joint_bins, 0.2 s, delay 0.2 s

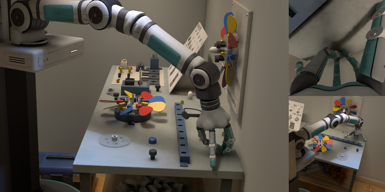R joints 7 77 40 10 53 -41, 841 -62 13, 21 11 -97, 85 46 24, 18, tips 0 7 136, 113 -36 130, 13 18 147, -13 18 147, -113 -36 129. Torso joints 633. Camera 1183 -1358 614, -40 86 -31, 90 43 3

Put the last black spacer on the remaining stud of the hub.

128 126 131 128 127 128 20 128 128 128 128 128 128 127 127 128 130 126 128 128 128 128 128
